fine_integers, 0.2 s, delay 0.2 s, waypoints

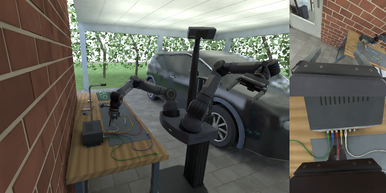R 613 -54 935, 22 1 -98, 3 -100 0, 9. L 50 467 1274, 83 2 -56, 20 -94 26, 110. Base. Camera 729 970 1451, -33 -90 -27, -94 34 2
61297,-5368,93536,-31170,-451,-3411,864,4956,46689,127350,26186,4558,14024,11000,0,0,0

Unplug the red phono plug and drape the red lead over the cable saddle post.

61795,-5260,93162,-31248,-453,-2787,932,4909,46705,127343,26180,4560,14035,11000,32,-28,7
